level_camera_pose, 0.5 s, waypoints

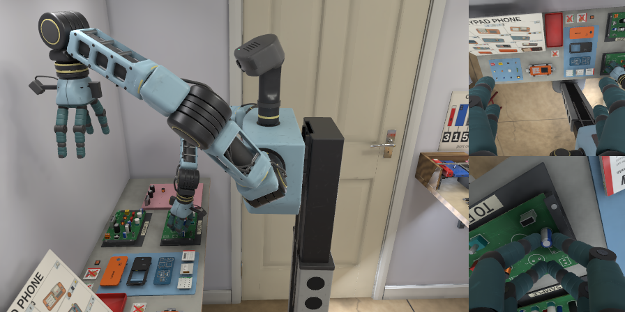R -206 781 1094, -22 97 5, -41 -4 -91, 7, tips 18 -12 130, 19 12 131, -19 6 130, -19 -5 130. L -318 279 717, 0 100 0, 5 0 100, 112, tips 19 66 131, 19 -66 131, -19 -66 131, -19 66 131. Base. Camera 813, 0 41 91, 100 0 0
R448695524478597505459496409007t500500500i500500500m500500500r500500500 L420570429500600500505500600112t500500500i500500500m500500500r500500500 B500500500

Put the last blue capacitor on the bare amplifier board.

R448694524478597505459496409019t500493500i500507500m500508500r500491500
